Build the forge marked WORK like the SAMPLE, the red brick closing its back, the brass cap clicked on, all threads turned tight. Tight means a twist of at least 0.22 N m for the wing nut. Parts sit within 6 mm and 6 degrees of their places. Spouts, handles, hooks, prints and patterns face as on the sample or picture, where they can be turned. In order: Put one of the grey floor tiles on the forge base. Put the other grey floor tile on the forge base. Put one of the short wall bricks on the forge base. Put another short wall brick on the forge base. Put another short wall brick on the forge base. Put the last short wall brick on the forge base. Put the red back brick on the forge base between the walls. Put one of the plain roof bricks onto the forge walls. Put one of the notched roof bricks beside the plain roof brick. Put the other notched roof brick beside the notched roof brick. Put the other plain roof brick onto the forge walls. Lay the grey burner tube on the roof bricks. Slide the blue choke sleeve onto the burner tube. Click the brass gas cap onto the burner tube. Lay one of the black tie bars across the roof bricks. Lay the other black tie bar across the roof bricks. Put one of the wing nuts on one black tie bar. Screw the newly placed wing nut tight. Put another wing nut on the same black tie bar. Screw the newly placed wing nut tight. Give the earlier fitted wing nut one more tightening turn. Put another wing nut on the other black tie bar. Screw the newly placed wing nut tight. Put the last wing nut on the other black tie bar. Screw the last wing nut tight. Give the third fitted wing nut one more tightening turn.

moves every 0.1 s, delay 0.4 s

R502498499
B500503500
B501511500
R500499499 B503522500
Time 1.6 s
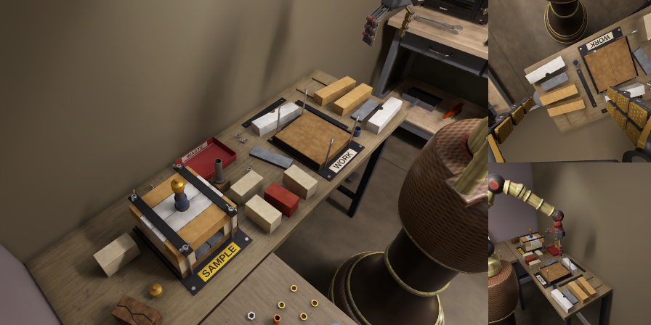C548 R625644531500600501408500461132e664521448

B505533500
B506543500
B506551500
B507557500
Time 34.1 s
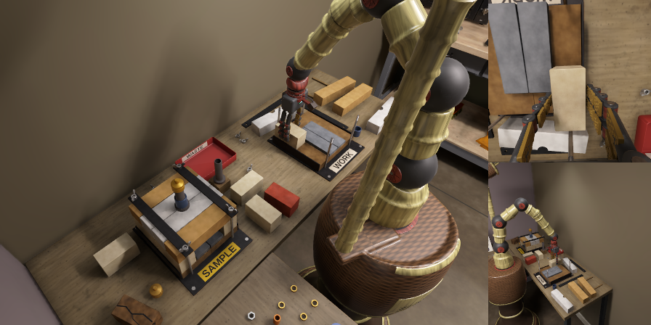C548 R548722498500600500430500428063e581571441

R488486459
R484497450500500500500
R483501448
R484502448
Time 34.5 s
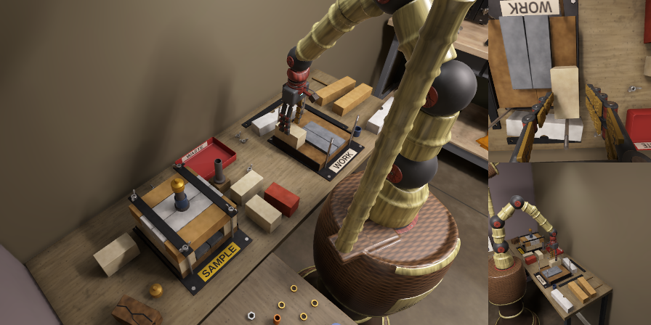C548 R547710495500600500430500428063e584566434

R485502448
R485502448
R485503448
R485504447
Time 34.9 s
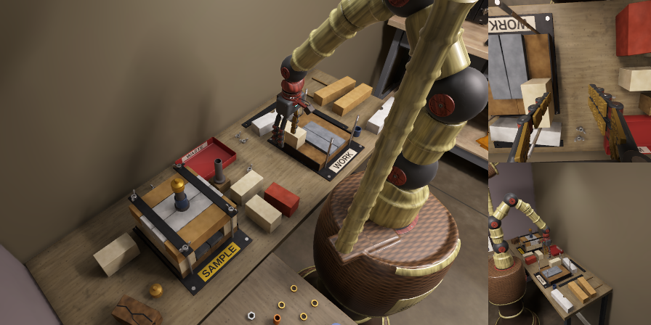C548 R540709475500600501430501428073e585562423

R484504447
R484504448
R484505448
R484506449499500501500
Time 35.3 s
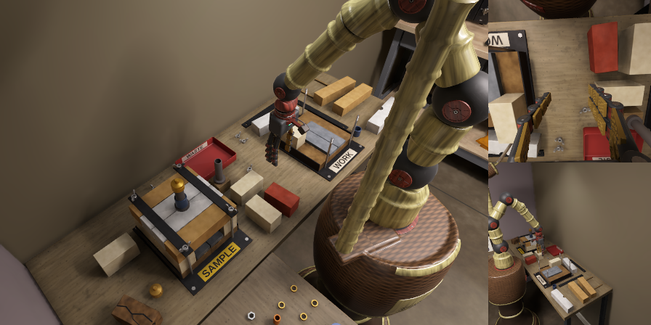C548 R533711453500600501430501428073e585560413

R485507451
R487509455
R488509461499499501500
R491511470
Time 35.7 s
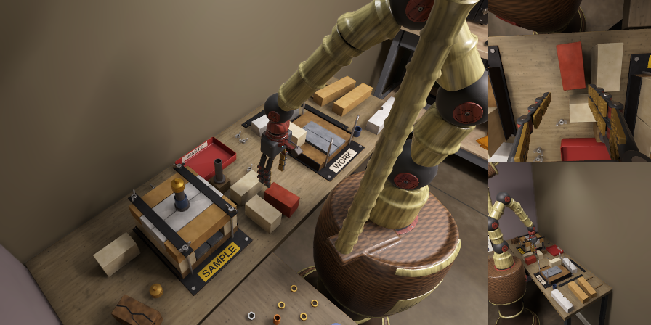C548 R526713432500600501430501428073e583560406

R494512479
R497511488
R499505494
R501500498
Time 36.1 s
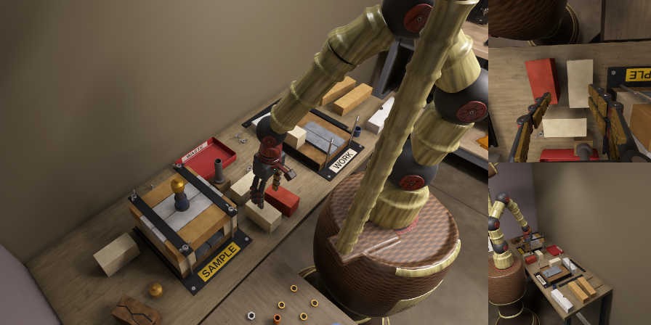C548 R520717415500600502431501428073e578562401

hold
hold
R500507499
R500516499
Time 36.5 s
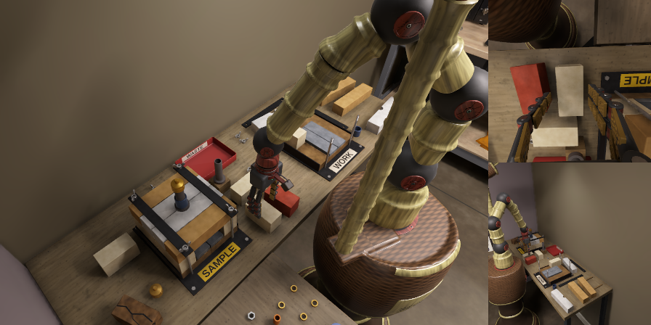C548 R518721410500600501431500428073e574564400

R500518499
R501513499
R502506499
hold
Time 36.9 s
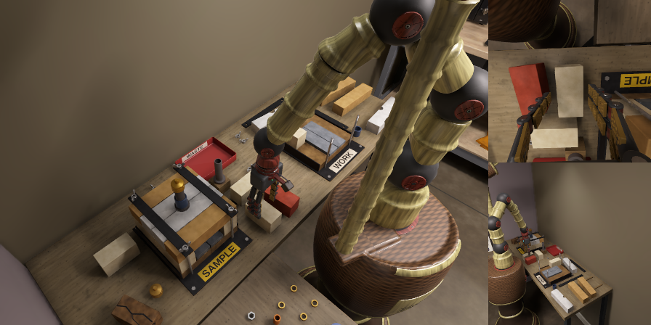C548 R518723410499600501431500428073e573564400

hold
R501498500500500500471
hold
hold
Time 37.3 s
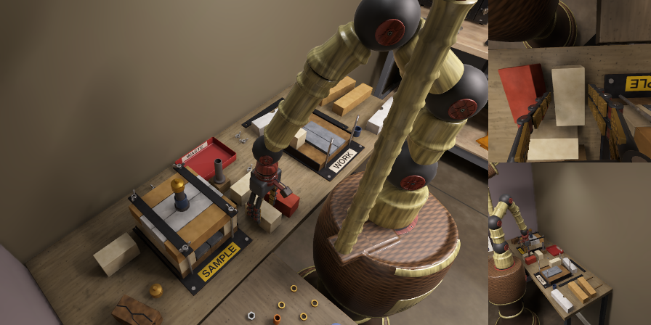C548 R518729410500600501431500428073e568567401

hold
hold
hold
hold
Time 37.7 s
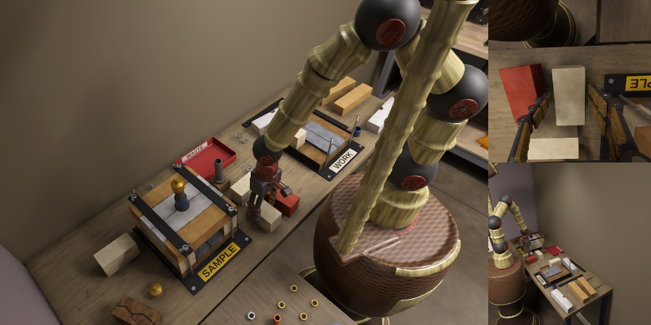C548 R518728410500600501431500428073e568567401

hold
hold
hold
hold
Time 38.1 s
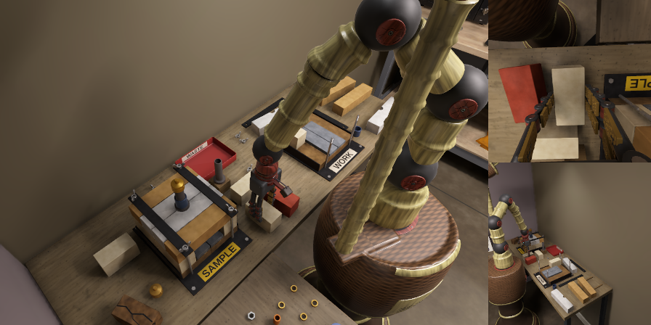C548 R518728410500600501431500428056e568567401

hold
R501486499
R501472499
R502457502
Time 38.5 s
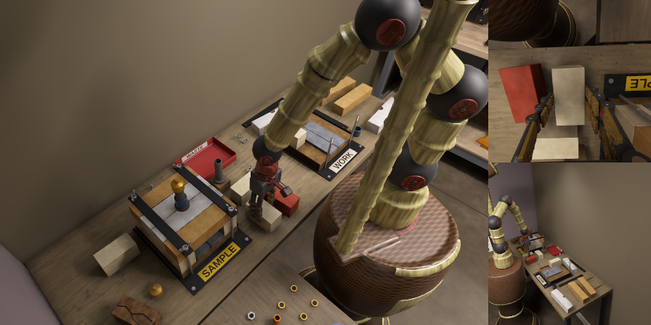C548 R518728410500600501431500428056e568567401

R506451506
R512455520
R519465534
R524476545500501500500
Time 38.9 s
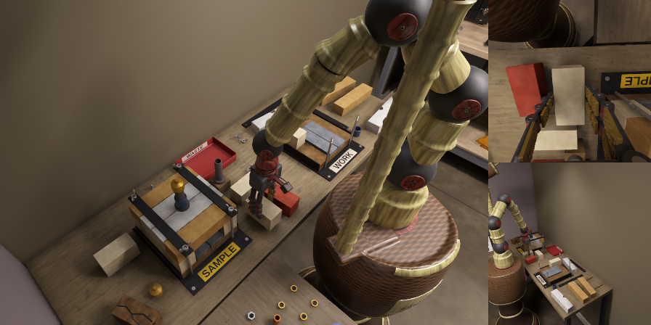C548 R518721410499600501431500428056e572565400

R525482548
R526486548
R527488548501500499500
R528490549
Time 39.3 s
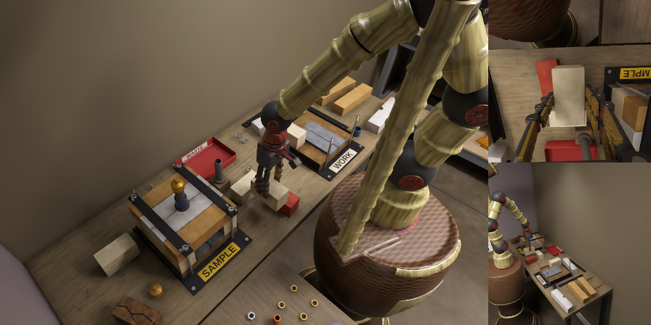C548 R523705420499600500431499428056e588557400

R527492550
R527492550
R527493550
R528494549
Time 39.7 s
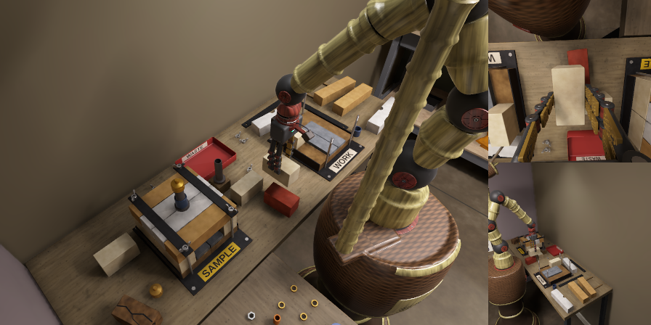C548 R534700440499600499431499428056e596556402

R528495549
R528495550
R527495551
R527496550
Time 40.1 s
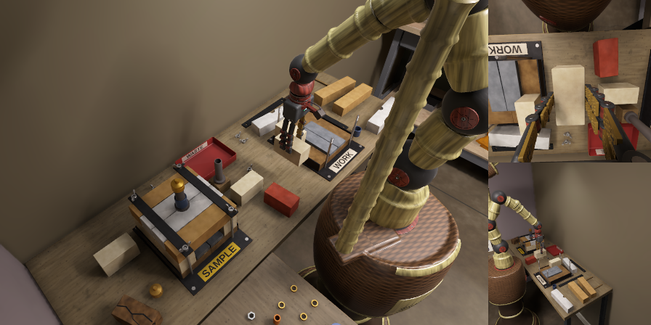C548 R545698461499600499431499428056e597555406

R527497550
R528498550
R528500550
R528502550
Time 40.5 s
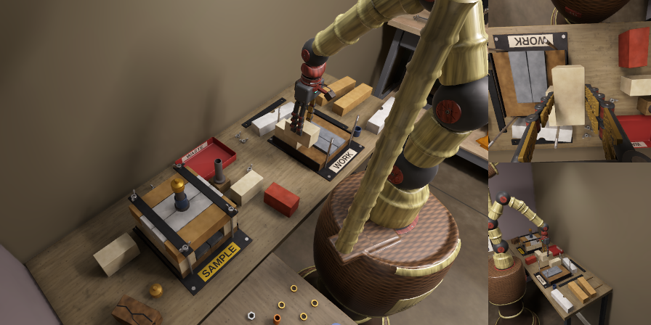C548 R556697481499600500431499428056e596556414

R528505550
R527508548
R525512544
R520516536
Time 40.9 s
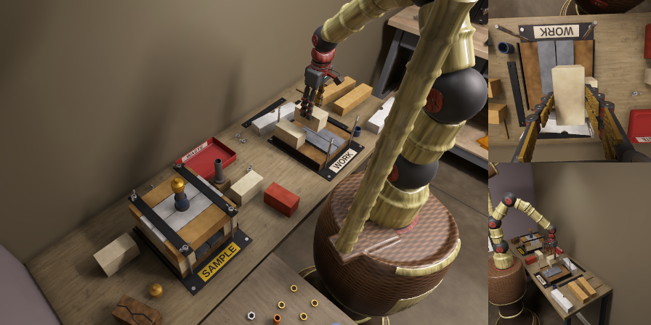C548 R567697502499600500431499428056e596559426

R516519527501501500500
R510521516
R505520508
R502512502
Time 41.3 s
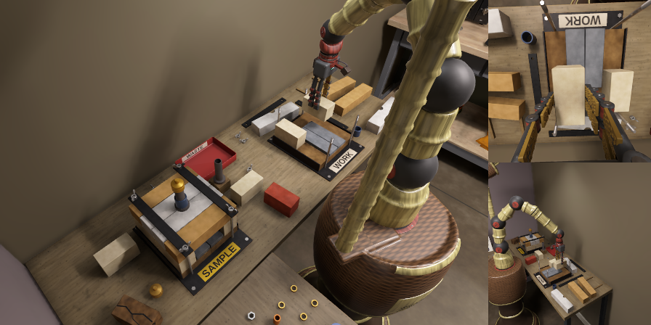C548 R577701521500600500431500428056e597564440

hold
hold
hold
hold
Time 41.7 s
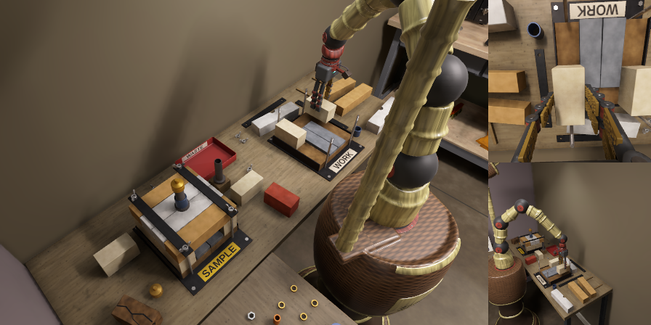C548 R581710527500600500430500429056e597570450

hold
R499498499
hold
hold
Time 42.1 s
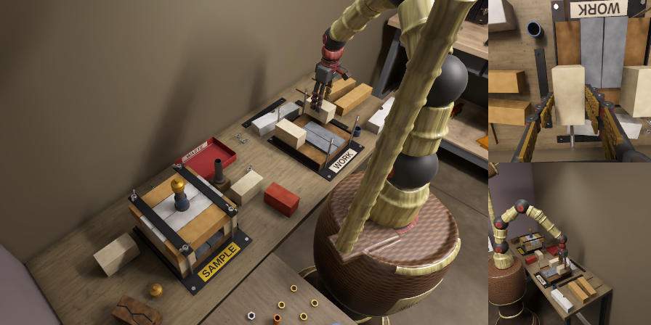C548 R581711527500600501430500429056e597570450

hold
R498502502
R496507505
R496509505
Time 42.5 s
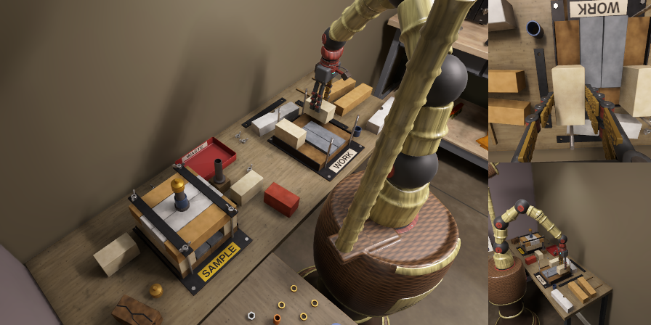C548 R581711527500600501430500429056e597571451

R497508503
R498506500
R498507498
R499507499
R500507500
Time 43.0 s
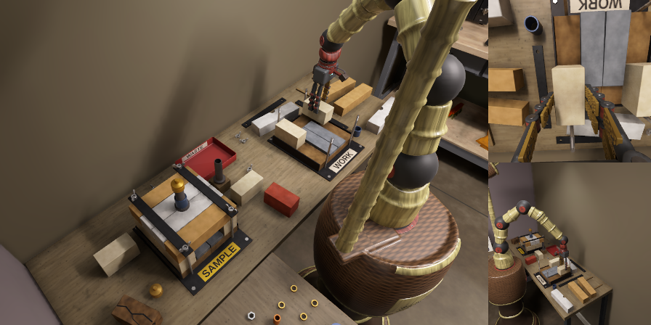C548 R579714529500600500430500429056e596573454

R501504500500500500500
hold
hold
R501498499
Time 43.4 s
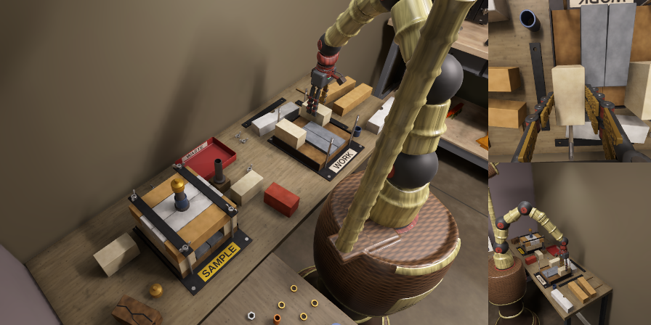C548 R578718529500600501430500429056e595575455

hold
hold
hold
hold
hold
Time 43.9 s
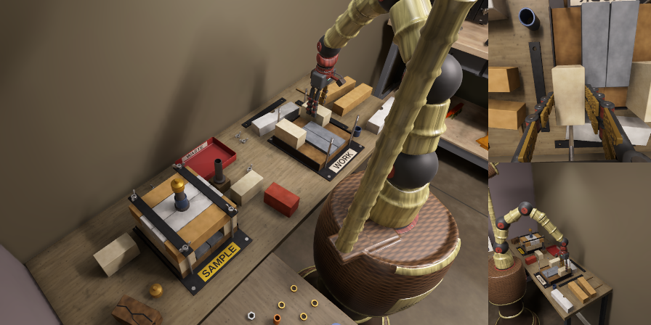C548 R578719529500600501430501428056e595575456

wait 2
R500498499500500500510
R500498499500500500507
hold
R501498499
R501496499
R501485499
R499473497500501500510
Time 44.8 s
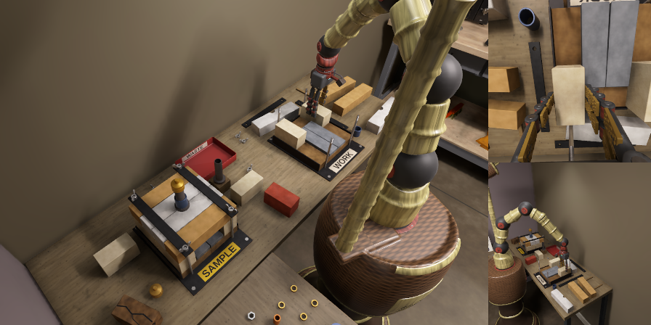C548 R578719529500600501430501429059e595575456

R491466487500506500500
R481469474500512500500
R468481459500519500500
R460493448500524500500
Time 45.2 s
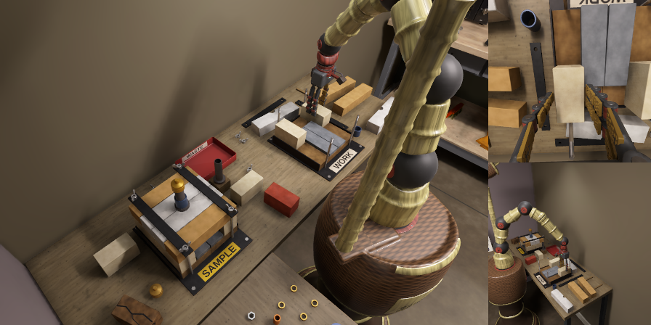C548 R578715529500600501430500429063e595574455

R456502443499527500500
R456503443499527500500
R457505444499527501500
R458505443499527501500
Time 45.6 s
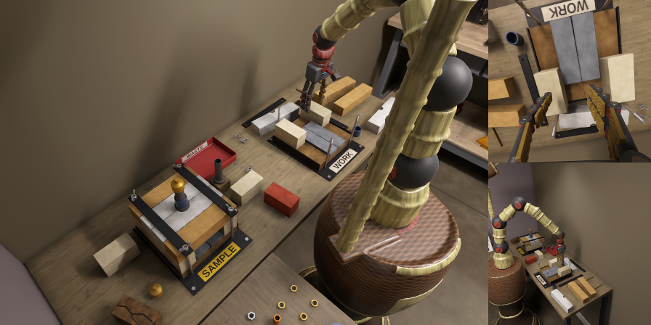C548 R569705517500600501417501444073e594567443

R458506443499528501500
R458506444499527501500
R458507444499527501500
R458508444499527502500
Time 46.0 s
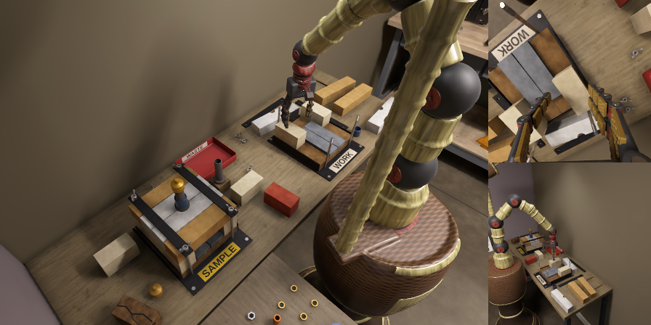C548 R550707494501600501402501480073e588563431

R458509444500527502500
R460509446499526501500
R463509450499524501500
R466509456499521502500
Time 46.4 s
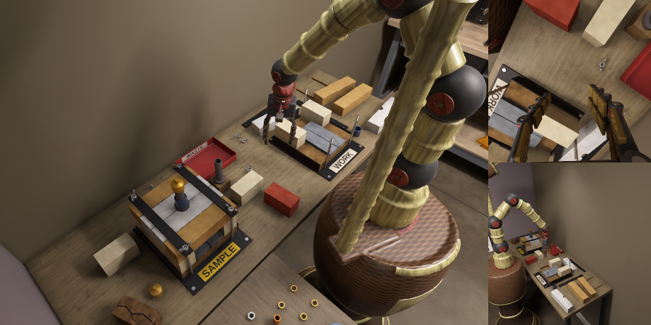C548 R532710471501600501402501519073e582562422

R471510462499518502500
R476511469499515502500
R483513477499512501500
R490513484499508501500
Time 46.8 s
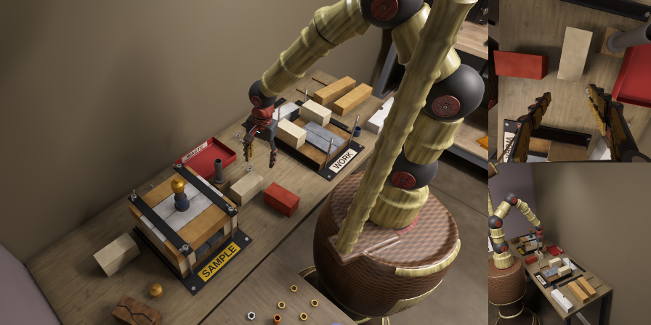C548 R515714450501600502415500553073e573564416

R495507492
hold
hold
hold
